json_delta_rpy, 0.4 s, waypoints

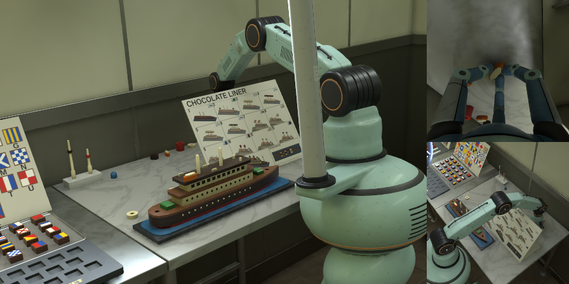R 625 -116 838, 0 1 -100, -63 77 0, 13, tips 0 -17 147, 11 9 144, -8 9 143. Base. Camera -776 1048 1430, 75 -59 -30, -63 -77 -6

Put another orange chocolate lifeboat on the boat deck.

{"arm": {"position": {"x": -1.6, "y": 0.9, "z": 66.2}, "grip": 0.00, "thumb": {"thumb_x": 0.0, "thumb_y": 11.2, "thumb_z": -5.5}, "index": {"index_x": -4.0, "index_y": -9.0, "index_z": -4.0}, "middle": {"middle_x": -1.0, "middle_y": -9.0, "middle_z": -1.0}}, "base": {"forward": -0.3, "left": 0.4, "turn_left": 0.0}}
